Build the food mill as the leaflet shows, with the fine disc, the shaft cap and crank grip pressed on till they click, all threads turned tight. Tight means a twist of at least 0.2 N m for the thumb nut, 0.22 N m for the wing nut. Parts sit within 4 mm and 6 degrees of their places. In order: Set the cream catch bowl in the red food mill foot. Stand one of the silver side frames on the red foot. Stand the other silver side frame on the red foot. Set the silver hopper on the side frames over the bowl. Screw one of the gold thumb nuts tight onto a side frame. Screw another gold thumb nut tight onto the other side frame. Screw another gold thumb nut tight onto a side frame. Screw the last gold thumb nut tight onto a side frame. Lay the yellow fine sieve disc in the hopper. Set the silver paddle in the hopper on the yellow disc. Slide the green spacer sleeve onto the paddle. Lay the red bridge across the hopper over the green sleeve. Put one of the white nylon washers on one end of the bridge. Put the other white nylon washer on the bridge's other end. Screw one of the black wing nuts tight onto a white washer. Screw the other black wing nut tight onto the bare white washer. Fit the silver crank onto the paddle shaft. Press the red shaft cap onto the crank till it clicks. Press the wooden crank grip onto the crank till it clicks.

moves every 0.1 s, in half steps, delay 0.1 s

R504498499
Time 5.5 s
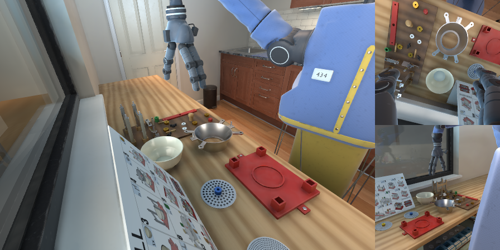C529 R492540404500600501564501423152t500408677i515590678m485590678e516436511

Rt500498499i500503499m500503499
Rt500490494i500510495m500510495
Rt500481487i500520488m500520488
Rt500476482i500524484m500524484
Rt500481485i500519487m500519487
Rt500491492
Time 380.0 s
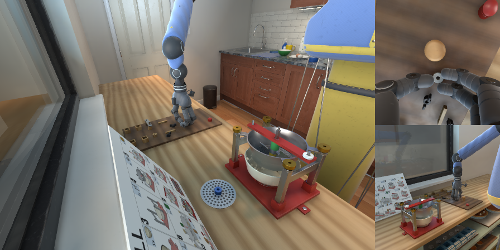C529 R487609450500600500563500422008t500482658i515515660m485510660e505460535

Ri500494497m500496498
R504494499t500504498m500497499
R505490497m500499500
R508474492i500494497
R516456480500502500500t500505498i500493497
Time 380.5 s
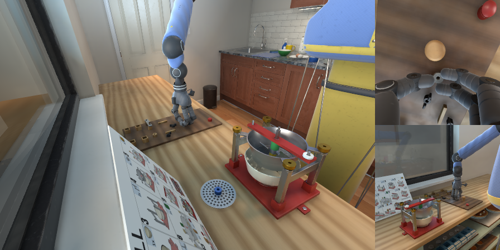C529 R487609450500600500563500422005t500483658i515515660m485507658e505460535

R534442455500506500500m500500501e492476483
R554434432500508500500e485474462
R564430415500512500500i500492496e480476443
R570430407500516500500t500505497m500499500
R571434403500518500500
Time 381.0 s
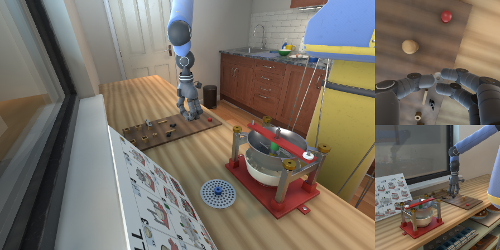C529 R496594436500600499558500419005t500483658i515515661m485507659e502454529

R573436402502520500500e477480413
R575438402501520498500e479476404
R575440400500518498500e483476403
R575444402500518500500e487480400
R575442400500520500500e490478396
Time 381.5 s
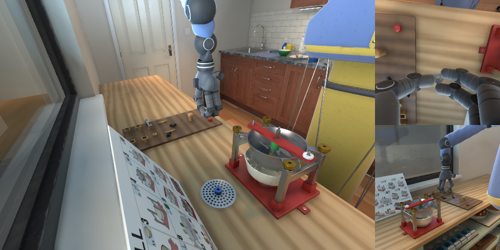C529 R515579411500600500543500410005t500483658i515515661m485507659e497448506

R577446400500518498500e494480397
R576450398500518498500e499480391
R572460405500514500500i500491495m500501501e503484392
R567466412500508500500e508470397
R552484434e513462415
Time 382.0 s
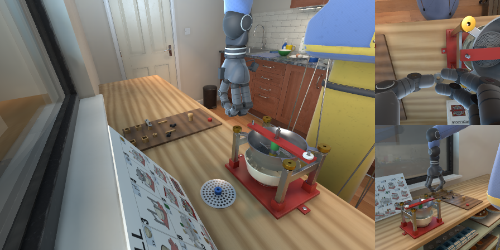C529 R533566385499600500528500404005t500484658i515515661m485507659e496442476

R535498457e509476444
R518502479e503494479
hold
hold
hold
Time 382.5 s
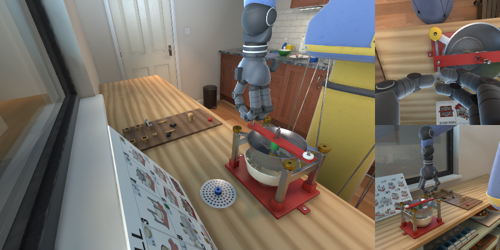C529 R541565374500600500527500404005t500484658i515515661m485507659e498436462

R521498503
R535502508
R535508508
R522514505500502500500
R511510504
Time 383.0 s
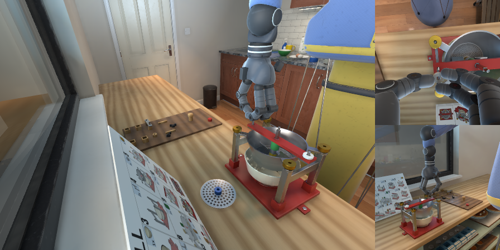C529 R545565376500600500527500404005t500484658i515515661m485507659e498437461

hold
hold
hold
R504498499
R504500499
R504504499
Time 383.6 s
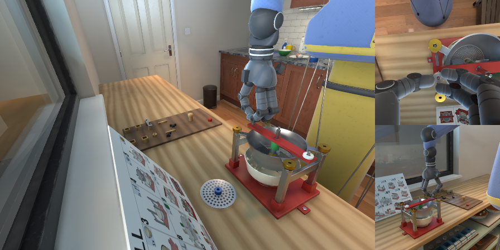C529 R546567376500600500527500404005t500484658i515515661m485507659e498438460

R504504499i500491494m500502501
R504504499
R502504500
R502504500
R504506499
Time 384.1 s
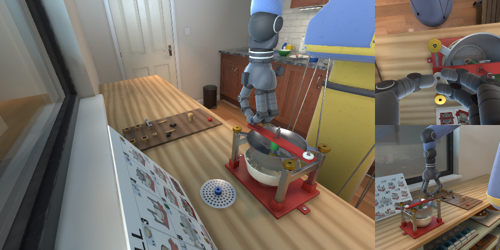C529 R546569376500600500527500404005t500483658i515515660m485508660e498440460

R504508499
R504508499
R502504500
R502504500
R504504499
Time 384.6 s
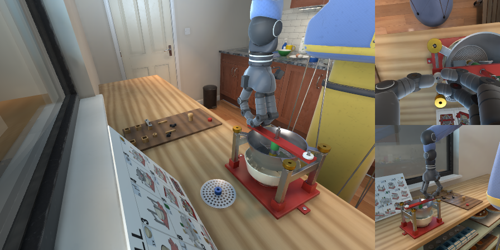C529 R546571376500600500527500404005t500483658i515515660m485508660e498441460

R504502499
R504500499
R502500500
hold
hold
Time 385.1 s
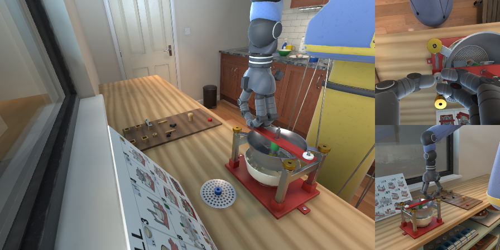C529 R546572376500600500527500404005t500483658i515515660m485508660e498442460

R504498499
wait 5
Rt500504498i500494496m500500501
R502496500500498500500t500501499i500498499m500500501
R502494500t500499500i500501500m500501500
R504494499t500497500i500503500m500503500
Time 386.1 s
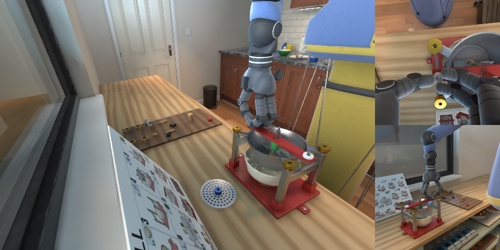C529 R546571376500600500527500404006t500483658i515515660m485508660e498442460

R504494499t500496500i500504500m500504500
Rt500492500i500508500m500513500
R502496500t500495500i500505500
R504492499t500499500i500501500m500507500
R504476499t500495500i500505500m500509500
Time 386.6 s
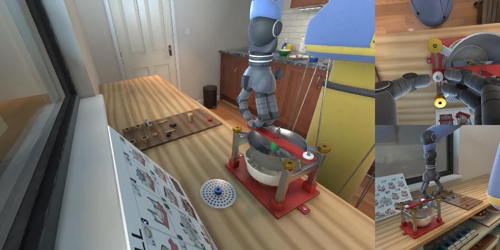C529 R546571376500600500527500404022t500476658i515522660m485520660e498442460

R500460502
R489458513
R472468529500496500500m500502500
R448486549500486500500i500501500e495488573
R429504566500472500500e494494594
